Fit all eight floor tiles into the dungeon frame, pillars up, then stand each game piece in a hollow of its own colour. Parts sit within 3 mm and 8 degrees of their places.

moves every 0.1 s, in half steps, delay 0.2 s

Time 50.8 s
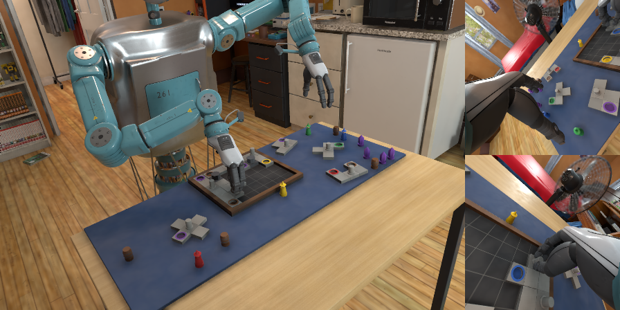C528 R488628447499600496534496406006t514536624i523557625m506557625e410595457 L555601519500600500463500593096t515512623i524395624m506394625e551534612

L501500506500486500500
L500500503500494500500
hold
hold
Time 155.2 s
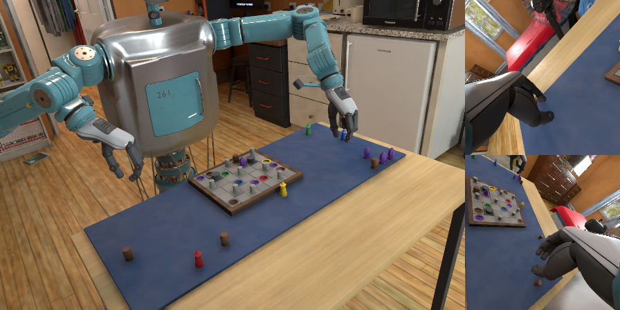C528 R430597422500600500596500471021t515529624i524565625m506565625e344570455 L569616480499600500449500586015t515474624i515432625m506457574e558553573

L611504491498478499500
L593508491500480497500
L563516494500486497500
L535520494500492497500
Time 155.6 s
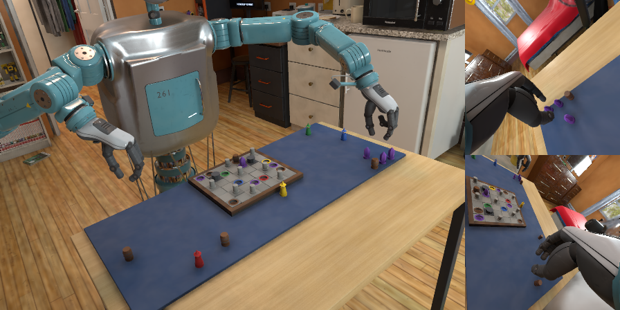C528 R430597422500600500596500471021t515529624i524565625m506565625e344570455 L594617478499600500435499576015t515474624i515432625m506457574e556556566

L514518498
L503510500
hold
L498502499
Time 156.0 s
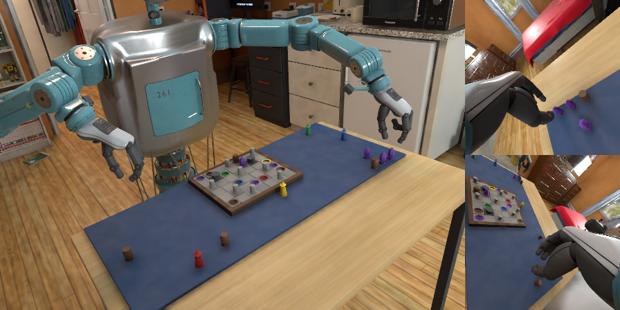C528 R430597422500600500596500471021t515529624i524565625m506565625e344570455 L601620478500600500431500572015t515474624i515432625m506457574e554559561

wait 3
L500502500i500501500
L501504498500498500500t501497500i501505499m500500499
L501512498499496502500t500499500i500501500m500499500
L500520497500496500500t500498500i500503500m500500499
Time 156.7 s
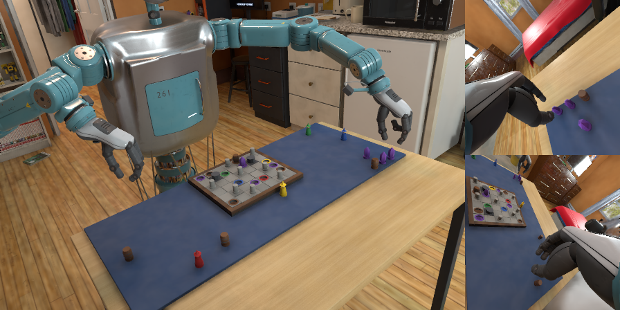C528 R430597422500600500596500471021t515529624i524565625m506565625e344570455 L601621478500600500431500572015t515474624i515432625m506457574e554559561

L501528498500496500500t500501500i500499500m500500501
L501532498i500499500
L500530500
L500522500
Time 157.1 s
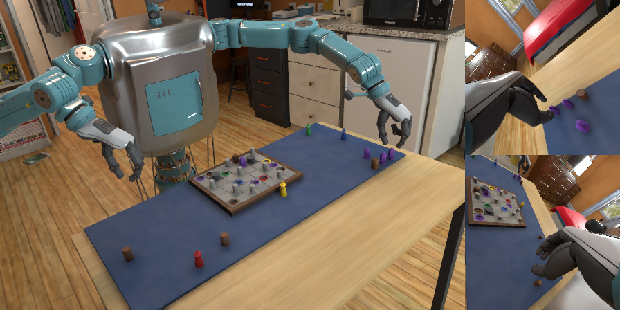C528 R430597422500600500596500471021t515529624i524565625m506565625e344570455 L601624477500600500429500571012t515472624i515435625m506457573e554561559

L500514500
L500508500
hold
hold
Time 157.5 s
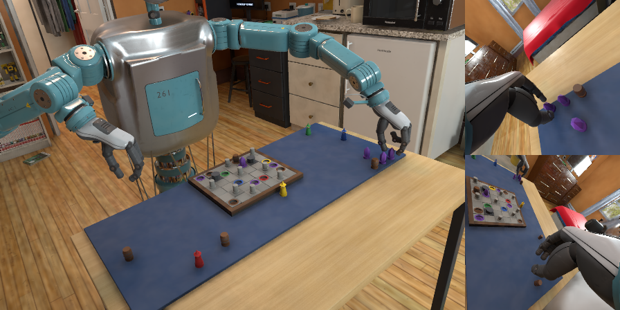C528 R430597422500600500596500471021t515529624i524565625m506565625e344570455 L601629477500600500429500570013t515473624i516433625m506457574e553564558

hold
Lt500496500i500504500
hold
Li500504500
Lt500497500i500504500
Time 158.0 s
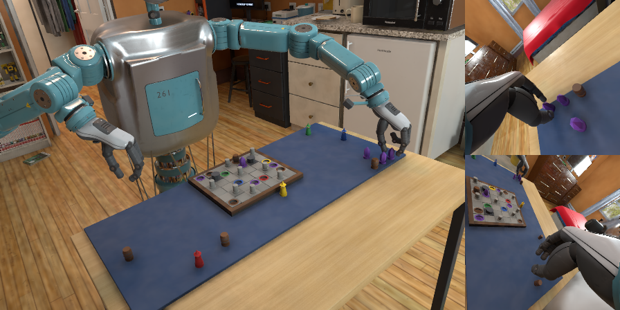C528 R430597422500600500596500471021t515529624i524565625m506565625e344570455 L601630477500600500429500570011t515472624i516435625m506457574e553564558

Lt500497500i500504500
Li500505500
Lt500497500i500505500
Lt500501500i500501499
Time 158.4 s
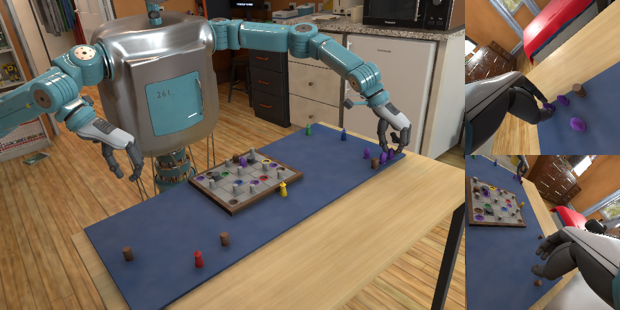C528 R430597422500600500596500471021t515529624i524565625m506565625e344570455 L601630477500600500429500570005t515468624i516439625m506457574e553564558

Lt500496499i501504498m500500498
Lt501495498i501504498m500500497
L500498500t501494499i501504499
L500492500m500500497e501488498
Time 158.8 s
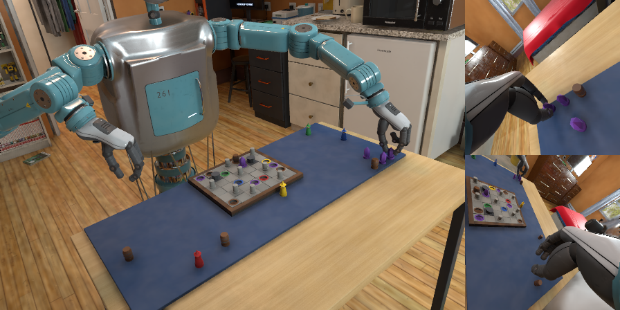C528 R430597422500600500596500471021t515529624i524565625m506565625e344570455 L601630477500600500429500570004t515468624i516442625m506456574e553564558

L493474499t500495499m500500497
L480454500i500505499m500500497
L454442500500502500500m500500497
L423438501500504500500
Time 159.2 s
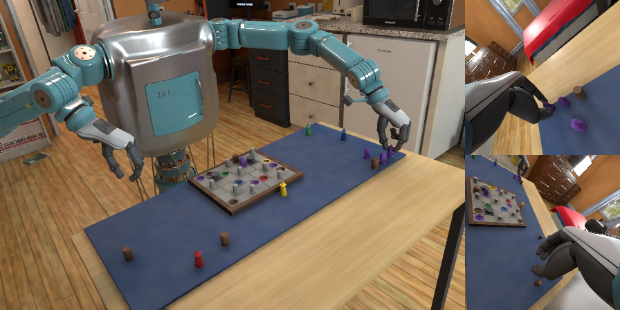C528 R430597422500600500596500471021t515529624i524565625m506565625e344570455 L600626477500600500429500570003t515467624i516441625m506456570e553562559

L396450500500506500500m500500497
L379470499502508501500e506470525
L370488500502508501500e503480510
L368498500502506501500e500488500
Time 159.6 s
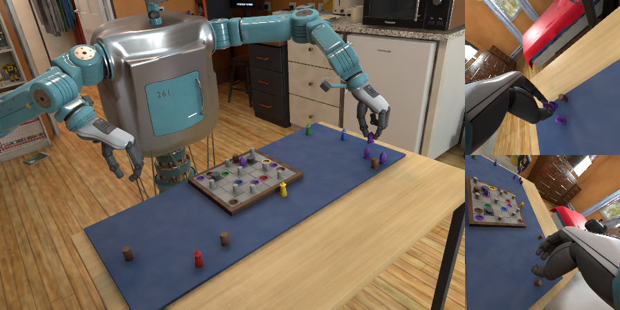C528 R430597422500600500596500471021t515529624i524565625m506565625e344570455 L582615477501600499431501573003t515467624i516441625m507456567e556554566

L369500499500506503500e495490486
L369500499500508503500
L368502500502508501500
L369504499502508501500
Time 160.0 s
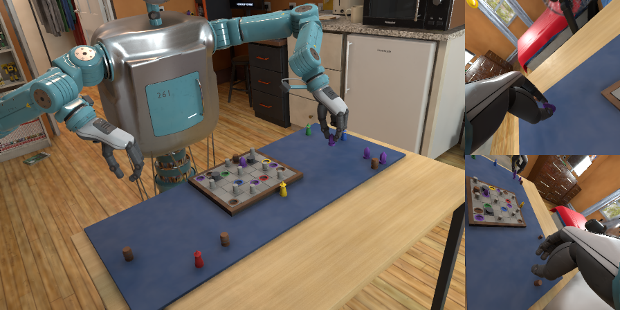C528 R430597422500600500596500471021t515529624i524565625m506565625e344570455 L555614477500600499435501576003t515467624i516441625m507456566e556551567

L374510498500508500500e479498446
L384522498500506500500e478504444
L409534500502506501500e478514450
L440542499
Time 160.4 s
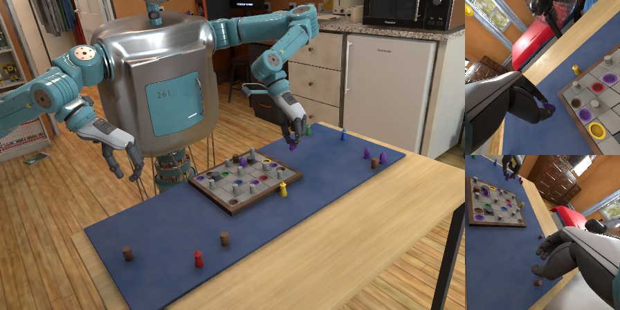C528 R430597422500600500596500471021t515529624i524565625m506565625e344570455 L528616477501600499439501579003t515467624i516441625m507456566e553550558

L469540501
L487526500
L497512500
hold
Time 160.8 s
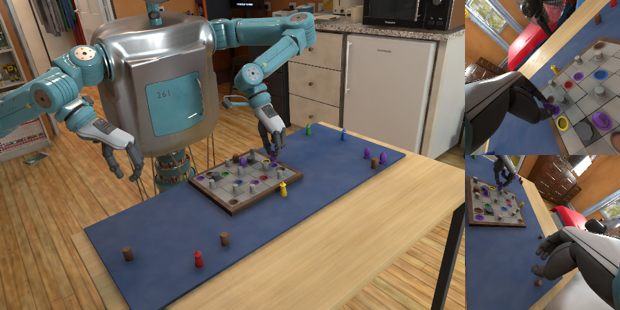C528 R430597422500600500596500471021t515529624i524565625m506565625e344570455 L516623477500600500441500581003t515467624i516441625m507456566e549554550

hold
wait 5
L501502498
L501504498
L501508498
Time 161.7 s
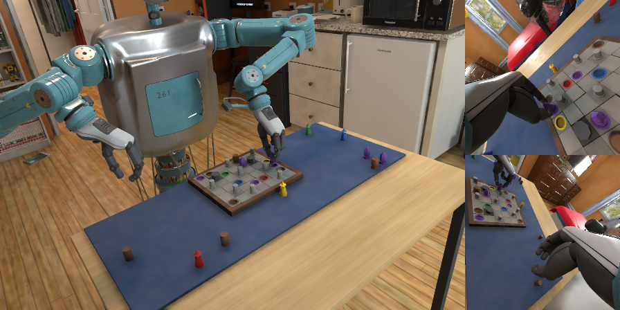C528 R430597422500600500596500471021t515529624i524565625m506565625e344570455 L516624477500600500441500581003t515467624i516441625m507456566e549555549

L501510498
L500510500
L500510500
L500510500
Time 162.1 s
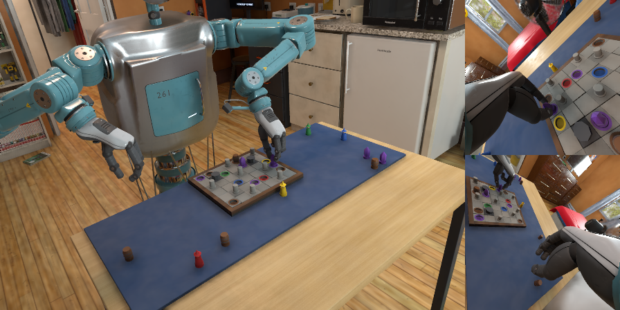C528 R430597422500600500596500471021t515529624i524565625m506565625e344570455 L516626477500600500441500581003t515467624i516441625m507456566e549556549

hold
L500502500
hold
hold
hold
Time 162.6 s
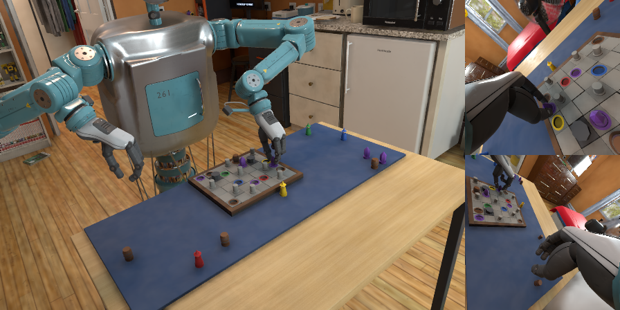C528 R430597422500600500596500471021t515529624i524565625m506565625e344570455 L516627477500600500441500581003t515467624i516441625m507456566e549558549

Lt501497499i501503499
Lt500499500i500501500
Lt500501500i500499500
Lt500501500i500498500
Lt500502500i500498500
Lt500503500i499497500
Lt500504500i499496500
Lt500502500i499495500m500501503
Lm500500505
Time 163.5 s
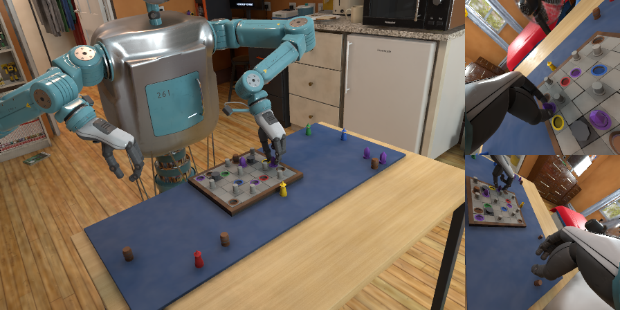C528 R430597422500600500596500471021t515529624i524565625m506565625e344570455 L516628477500600500441500581008t515470624i515438626m507456566e549558549

Li500498500
L500498500m500499504
L500492500m500500502
L500482500m500500502
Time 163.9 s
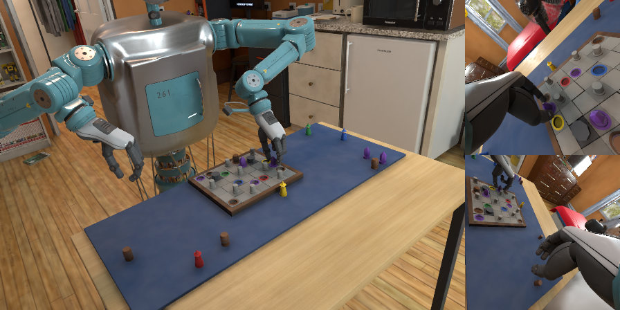C528 R430597422500600500596500471021t515529624i524565625m506565625e344570455 L516628477500600500441500581012t515472624i515434626m507456570e549558549

L501466498m500500502
L507454498e504468508
L522456497m499500502
L546466496
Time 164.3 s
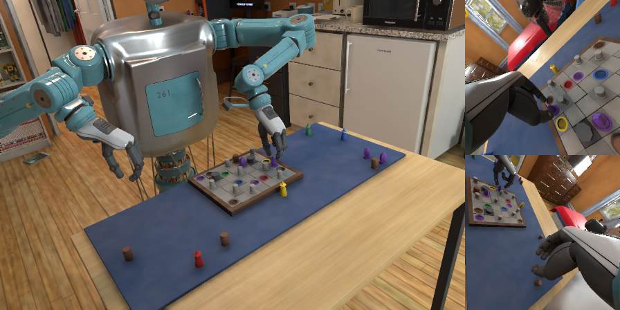C528 R430597422500600500596500471021t515529624i524565625m506565625e344570455 L517622476500600500441500581012t515472624i515434626m507457573e549556549

L577482489
L602494486
L616500484e516500538
L622502484e512500530
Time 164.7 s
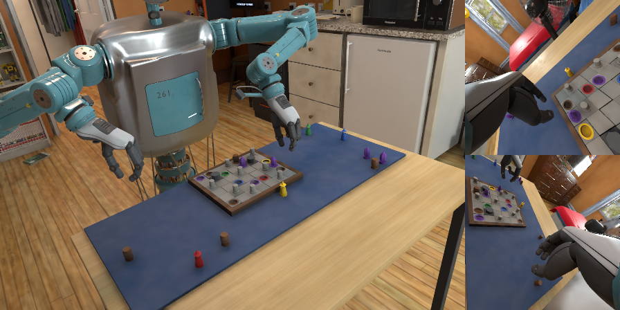C528 R430597422500600500596500471021t515529624i524565625m506565625e344570455 L529616475500600500441500581012t515472624i515434626m506457574e552551555

L625500483e508502522
L625500483e504504511
L625500483
L619500484
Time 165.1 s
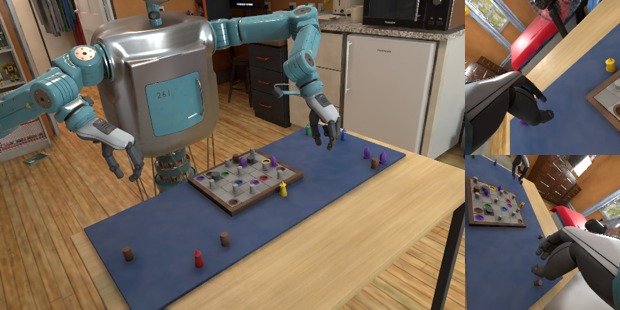C528 R430597422500600500596500471021t515529624i524565625m506565625e344570455 L555616471500600501441499581012t515472624i515434626m506457574e554552561

L608504485
L590508486
L560516491
L532520495
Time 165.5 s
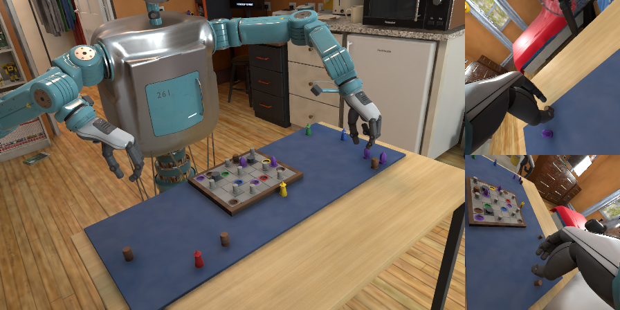C528 R430597422500600500596500471021t515529624i524565625m506565625e344570455 L579617468499600500441499581012t515472624i515434626m506457574e554554559

L514516498
L504510498
hold
hold
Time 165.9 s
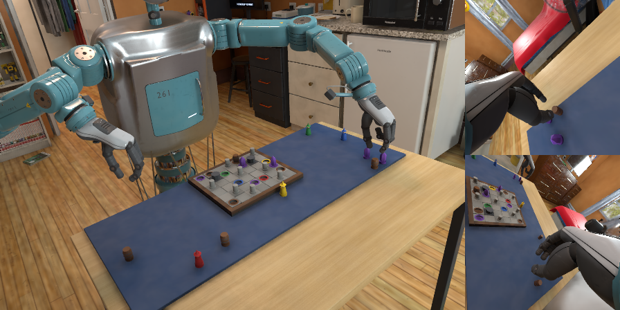C528 R430597422500600500596500471021t515529624i524565625m506565625e344570455 L586620467500600500441500581012t515472624i515434626m506457574e552558556

hold
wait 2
L500502500t500503500i500498500
L500506500
L500514500i500498500
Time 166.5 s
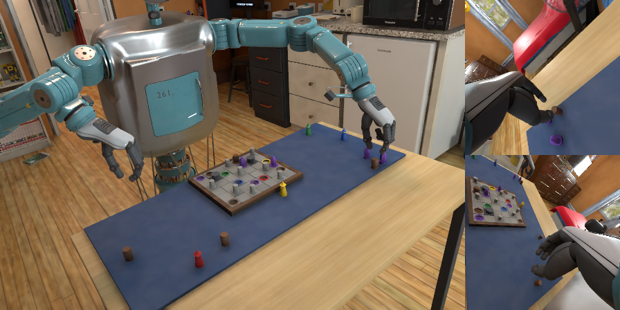C528 R430597422500600500596500471021t515529624i524565625m506565625e344570455 L585621467500600500441500581012t515472624i515434626m506457574e552558556

L500522500
L501528498
L500534500
L500532500
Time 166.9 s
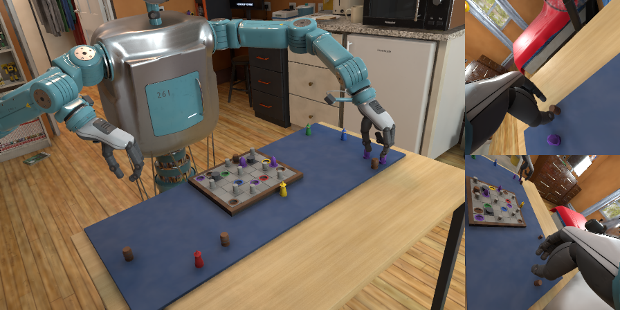C528 R430597422500600500596500471021t515529624i524565625m506565625e344570455 L586624467500600500441500581015t515475624i515432626m506456574e552560555

L500526500
L500516500
L500508500
hold
